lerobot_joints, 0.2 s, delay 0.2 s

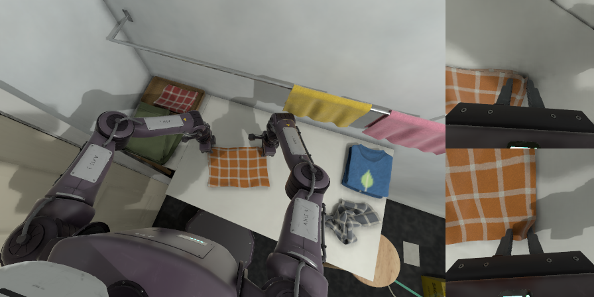R joints 60 14 -89 32 -65 -1 2, 538 -173 22, -12 12 -99, 97 24 -8, 26. L joints 73 12 -126 59 -44 10 69, 502 91 23, -5 -12 -99, 97 24 -8, 26. Torso joints 892. Base. Camera 215 -129 988, 29 16 -94, 23 -97 -9
{"right_j1.pos": 59.6, "right_j2.pos": 13.9, "right_j3.pos": -89.4, "right_j4.pos": 31.9, "right_j5.pos": -65.4, "right_j6.pos": -1.0, "right_j7.pos": 2.4, "right_grip.pos": 24, "left_j1.pos": 73.1, "left_j2.pos": 11.6, "left_j3.pos": -125.6, "left_j4.pos": 59.1, "left_j5.pos": -44.4, "left_j6.pos": 10.0, "left_j7.pos": 68.7, "left_grip.pos": 24, "t1.pos": 892.5, "forward.pos": 0.0, "left.pos": 0.0, "turn_left.pos": 0.0}

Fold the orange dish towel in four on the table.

{"right_j1.pos": 60.7, "right_j2.pos": 18.1, "right_j3.pos": -87.4, "right_j4.pos": 39.5, "right_j5.pos": -66.8, "right_j6.pos": -3.1, "right_j7.pos": 4.9, "right_grip.pos": 31, "left_j1.pos": 75.4, "left_j2.pos": 13.4, "left_j3.pos": -124.6, "left_j4.pos": 62.9, "left_j5.pos": -45.7, "left_j6.pos": 8.7, "left_j7.pos": 69.4, "left_grip.pos": 31, "t1.pos": 892.6, "forward.pos": 0.0, "left.pos": 0.2, "turn_left.pos": 0.0}
